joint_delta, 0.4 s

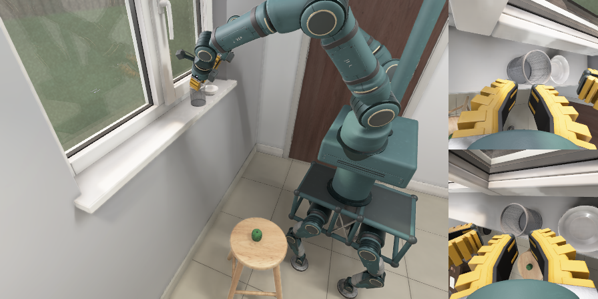R joints -30 56 -1 60 10 42 -1, 676 207 1021, 29 58 -76, 43 -79 -44, 17. L joints 32 25 20 90 6 37 -18, 644 320 1009, 52 -35 -78, 0 -91 42, 17. Torso joints 11. Camera 62 1020 1336, 45 -68 -58, -83 -55 0

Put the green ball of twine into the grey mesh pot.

R503330508728502442490499 L548391480673506448474515
